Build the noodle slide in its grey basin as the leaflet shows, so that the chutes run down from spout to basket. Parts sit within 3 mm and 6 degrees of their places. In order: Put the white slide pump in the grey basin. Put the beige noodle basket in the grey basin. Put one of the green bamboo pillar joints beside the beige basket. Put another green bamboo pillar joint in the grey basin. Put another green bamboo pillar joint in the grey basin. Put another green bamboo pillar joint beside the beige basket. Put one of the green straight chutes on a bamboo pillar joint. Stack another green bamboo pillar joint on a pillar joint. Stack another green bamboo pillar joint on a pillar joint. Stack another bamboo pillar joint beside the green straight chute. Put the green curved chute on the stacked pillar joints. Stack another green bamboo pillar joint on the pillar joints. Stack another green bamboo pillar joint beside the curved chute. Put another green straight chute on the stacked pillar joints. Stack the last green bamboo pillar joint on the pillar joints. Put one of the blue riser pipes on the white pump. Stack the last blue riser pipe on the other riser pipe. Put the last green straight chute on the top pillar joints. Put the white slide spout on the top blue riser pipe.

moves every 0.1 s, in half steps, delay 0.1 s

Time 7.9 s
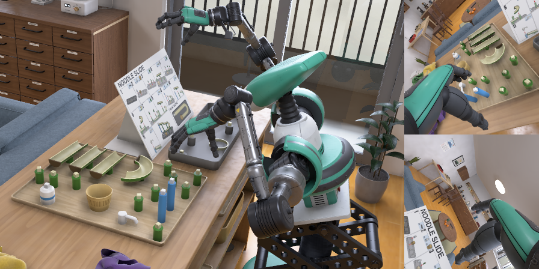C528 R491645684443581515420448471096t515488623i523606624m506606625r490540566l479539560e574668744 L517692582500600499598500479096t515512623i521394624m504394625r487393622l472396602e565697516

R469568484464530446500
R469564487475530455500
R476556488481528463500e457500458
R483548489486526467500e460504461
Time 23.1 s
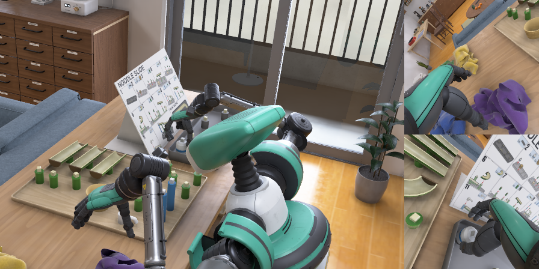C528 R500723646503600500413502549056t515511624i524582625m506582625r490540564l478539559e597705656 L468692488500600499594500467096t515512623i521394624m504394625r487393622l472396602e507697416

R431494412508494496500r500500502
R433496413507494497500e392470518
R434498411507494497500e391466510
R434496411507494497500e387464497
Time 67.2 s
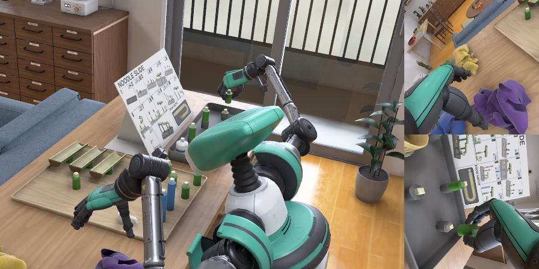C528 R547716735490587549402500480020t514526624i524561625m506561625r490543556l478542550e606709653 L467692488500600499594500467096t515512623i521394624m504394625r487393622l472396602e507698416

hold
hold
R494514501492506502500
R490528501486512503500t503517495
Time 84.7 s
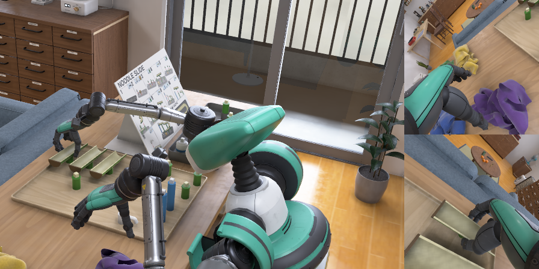C528 R411732632500600500405500532038t515518625i524571625m506572625r490540566l479539559e518696633 L467692488500600499594500467096t515512623i521394624m504394625r487393622l472396602e507697416

R502454501t501517497i499494499m499494498r500501498l500500498
R508428498500496500500t502528493i499490497m499490496r500500497e503466492
R520420494498484499500t503529492i498487497m500488496l501500497e513464502
R532430495500474500500i498485496m500486495r500500497
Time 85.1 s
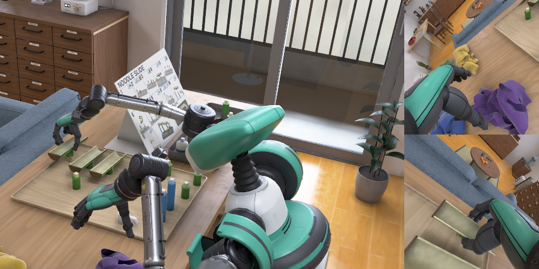C528 R412722632500600500405500530033t515522624i524570625m506571625r490540564l478539558e519690633 L467692488500600499594500467096t515512623i521394624m504394625r487393622l472396602e507697416

R540458493500466500500t502527492m500485495r500500497l501501498
R545480494500462500500r500500497l500500498
R546494492500462500500i499485496r500500497l500500498
R546496492498462499500
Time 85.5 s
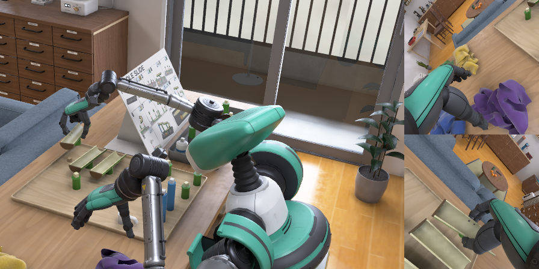C528 R421714631500600501400500505033t515522624i523570625m507570625r491540560l479540555e527691641 L467692488500600499594500467096t515512623i521394624m504394625r487393622l472396602e507697416

R546496492498462499500m499486495r500501497l500501498
R546496492500460500500
R546498492500460500500
R546498492498462499500r499501499l500501498e524506518
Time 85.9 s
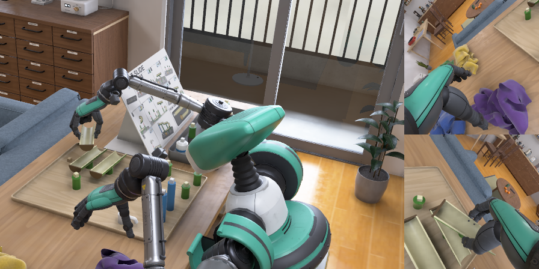C528 R430713629500600501402500480033t515522624i524570625m507570625r491541558l479540553e532693645 L467692488500600499594500467096t515512623i521394624m504394625r487393622l472396602e507697416

R546498492499462497500e523504515
R546496492500460500500
R546498492498462499500r500501499
R546496492498462499500
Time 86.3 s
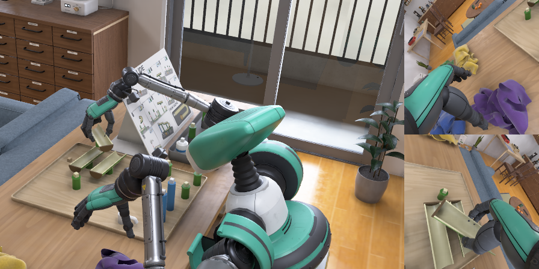C528 R441713628500600501414500450033t515522624i524570625m506570625r490542557l478541551e538695650 L467692488500600499594500467096t515512623i521394624m504394625r487393622l472396602e507697416

R547498490499462497500
R547498490501460498500
R544496491500460500500
R544498491498462499500
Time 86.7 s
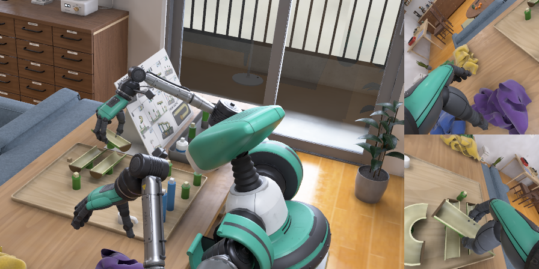C528 R451712626500600501431500427033t515522624i524570625m506570625r490542556l478541551e541697652 L467692488500600499594500467096t515512623i521394624m504394625r487393622l472396602e507697416

R546498492499462497500e511500505
R546498492499462497500
R546496492500462500500
R546498492500462500500
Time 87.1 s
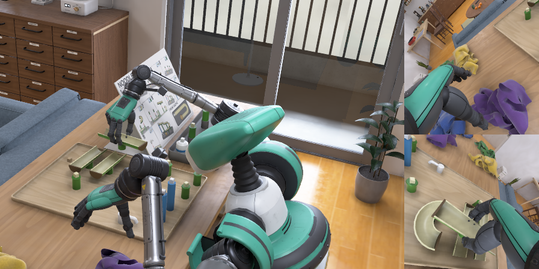C528 R459711625500600501451501413033t515522624i524570625m506570625r490542556l478541551e543698653 L467692488500600499594500467096t515512623i521394624m504394625r487393622l472396602e507697416

R546496492499462497500
R544496491499460497500
R545496489501460498500
R545498489501462498500
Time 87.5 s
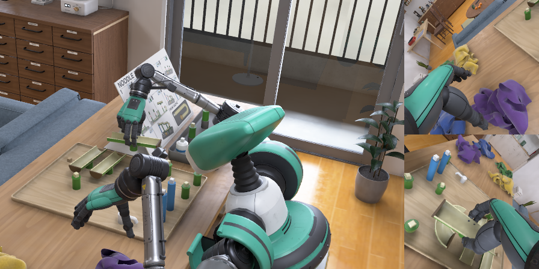C528 R470711623499600501482500402033t515522624i524570625m506570625r490542556l478541551e545699654 L467692488500600499594500467096t515512623i521394624m504394625r487393622l472396602e507697416

R546498492499462497500e508496503
R546496492498462499500e508498503
R546496492500462500500e508502503
R542498491501464498500
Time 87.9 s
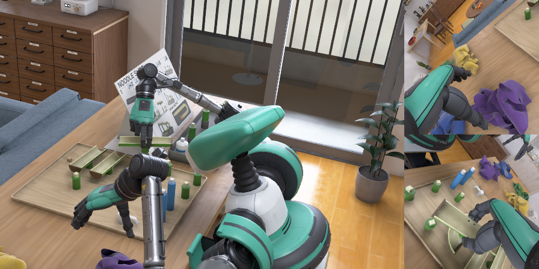C528 R479710622499600500507500400033t515522624i524570625m506570625r490542556l478541551e547699655 L467692488500600499594500467096t515512623i521394624m504394625r487393622l472396602e507697416

R536498493499470497500
R525498495499480497500
R511498498500490500500
R503498499
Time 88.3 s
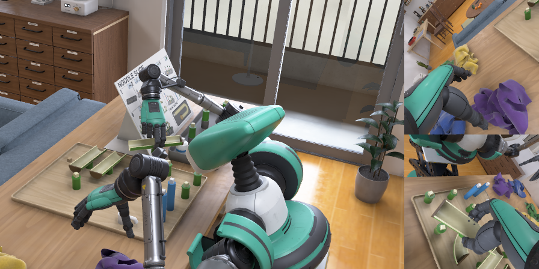C528 R486710621500600500528501404033t515522624i524570625m506570625r490542556l478541551e548700655 L467692488500600499594500467096t515512623i521394624m504394625r487393622l472396602e507697416

hold
hold
R501494498t503527492r500501500 L503494499
R504482498e496494495 L504482498e503486499
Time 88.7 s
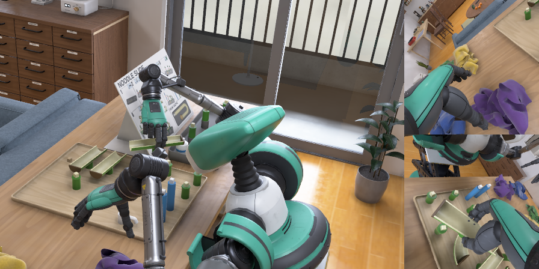C528 R487709621500600500530500405033t515522624i524570625m506570625r490542556l478541551e548700655 L468691488500600499594500467096t515512623i521394624m504394625r487393622l472396602e507697416

R504466498e501476491 L504468498501500503500e507470497
R506452499502500501500e505454489 L506454499e509456497
R506446499e504448486 L507448497e504452501
R503450499e504448486 L503450499e504452501
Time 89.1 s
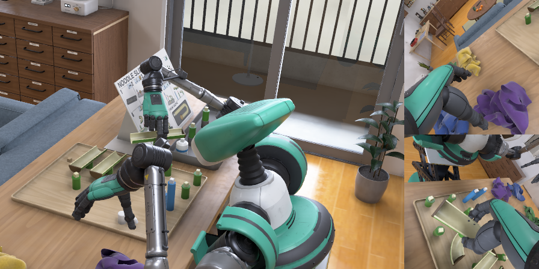C528 R487701621499600501530501405033t516522624i524570625m506570625r490543556l478541551e548695653 L468684488499600500594501467096t515512623i521394624m504394625r487393622l472396602e508691416

R498458499e508448488 L500458500e509452497
R497460501e508450488 L500460500e512454496
R500462500e507454490 L500462500e509460497
R502468501e508458491 L500468500e508464498
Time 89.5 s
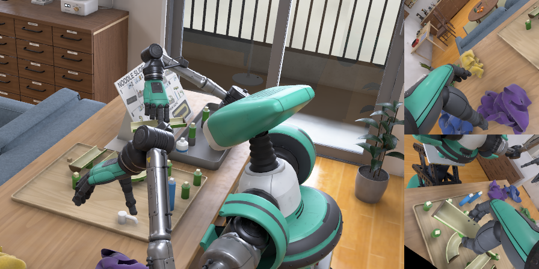C528 R487691620499600501530501405033t516522624i524570625m506570625r490543556l478541551e549681650 L469673488499600500594501467096t515512623i521394624m504394625r487393622l472396602e510679416

R500470500e508460491 L500468500e509466497
R500466500e507458490 L500466500e508464498
R500466500e507458490 L500466500e508464498
R500468500e507458490 L500468500e508464498
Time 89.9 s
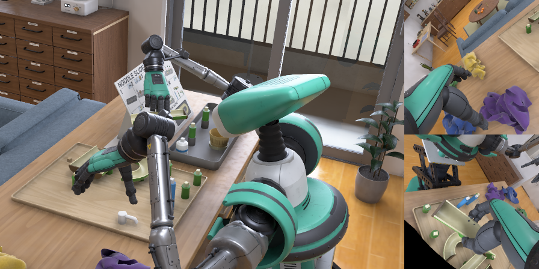C528 R487684620499600501530501405033t516522624i524570625m506570625r490543556l478541551e550672648 L468666488499600500594501467096t515512623i521394624m504394625r487393622l472396602e511671416

R500466500e505456489 L500464500e504464501
R500462500e505452489 L499462502e504462501
R499464502e505452489 L499464502e504462501
R497466501e503454488 L499466502e503464502
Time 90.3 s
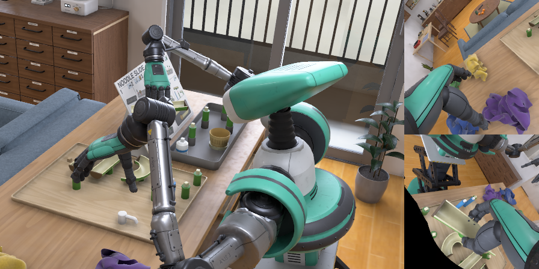C528 R487676621499600501530501405033t516522624i524570625m506570625r490543556l478541551e551662646 L468658488499600500594501467096t515512623i521394624m504394625r487393622l472396602e512663416

R497470501e505454489 L497470501e506464499
R498482499e505462492 L497482501499500497500e508472498
R500496500498500499500e502482497 L497494501e500490500
Le496502502
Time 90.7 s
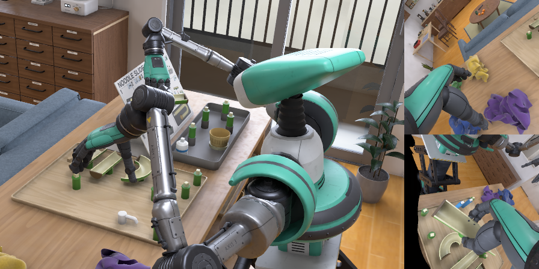C528 R487672620499600500530501405033t516522624i524570625m506570625r490543556l478541551e552654644 L468654488500600500594499467096t515512623i521394624m504394625r487393622l472396602e513657416

hold
R497492501
hold
R503496499
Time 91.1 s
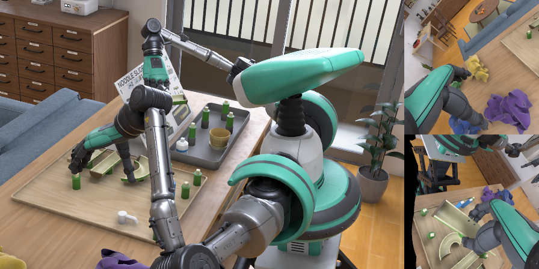C528 R486673621500600500530500405033t516522624i524570625m506570625r490543556l478541551e552655644 L467655488501600499594499467096t515512623i521394624m504394625r487393622l472396602e512658416

B500496500
B500488500
B500479500
B500470500
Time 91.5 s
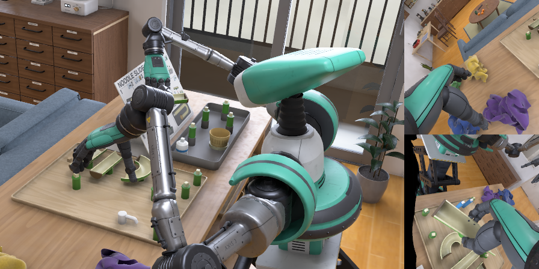C528 R488673624500600501530501405033t516522624i524570625m506570625r490543556l478541551e553655649 L469655491501600500594499467096t515512623i521394624m504394625r487393622l472396602e514658421

B500462500
B500456500
B500450500
B500445500
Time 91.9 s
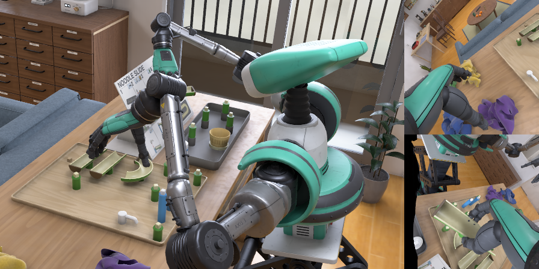C528 R494673642500600500530500405033t516522624i524570625m506570625r490543556l478541551e560655666 L475655509501600500594499467096t515512623i521394624m504394625r487393622l472396602e520658438

B500440500
L502498504 B500437500
B500436501
B500436501
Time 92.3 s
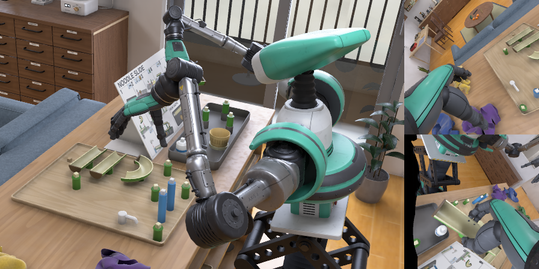C528 R503673668500600500530500405033t516522624i524570625m506570625r490543556l478541551e568655691 L484654535500600499595499467096t515512623i521394624m504394625r487393622l472396602e528658463

B500437500
B500440500
B500443500
B500447500
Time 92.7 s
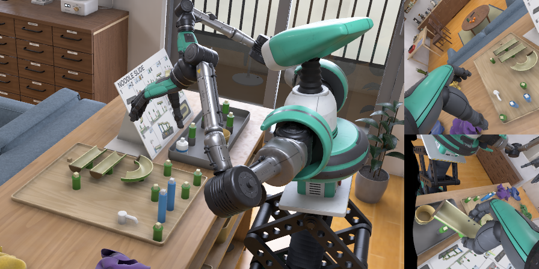C528 R510673689500600500530500405033t516522624i524570625m506570625r490543556l478541551e574655710 L491654556500600499595499467096t515512623i521394624m504394625r487393622l472396602e535658482

B500454500
B500461500
B500468500
B500476500
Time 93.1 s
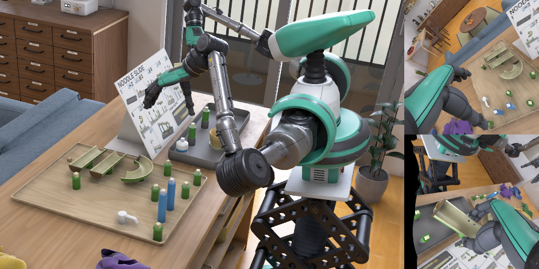C528 R517673709500600500530500405033t516522624i524570625m506570625r490543556l478541551e582655732 L498654576500600499595499467096t515512623i521394624m504394625r487393622l472396602e543658504

B500485500
hold
hold
hold
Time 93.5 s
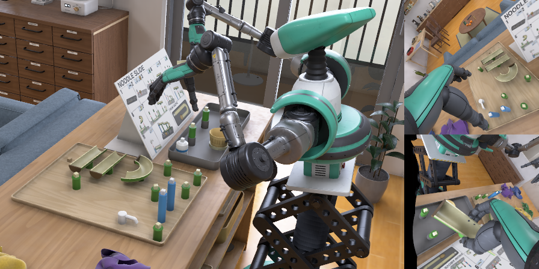C528 R518673713500600500530500405033t516522624i524570625m506570625r490543556l478541551e583655735 L499654580500600499595499467096t515512623i521394624m504394625r487393622l472396602e544658507

R513510494500488500500e507502504
R530524498500476500500e519498510
R542534499500468500500e531494515
R547536495500464500500e531492515
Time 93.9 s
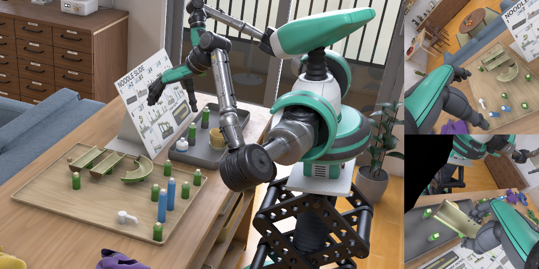C528 R523677711500600500544500410033t516522624i524570625m506570625r490543556l478541551e587654737 L499654579500600499595499467096t515512623i521394624m504394625r487393622l472396602e544658507

R548538493500460500500e529494514
R546540492500460500500e526496512
R548540493501460498500e522496510
R548538493501460498500e525494509
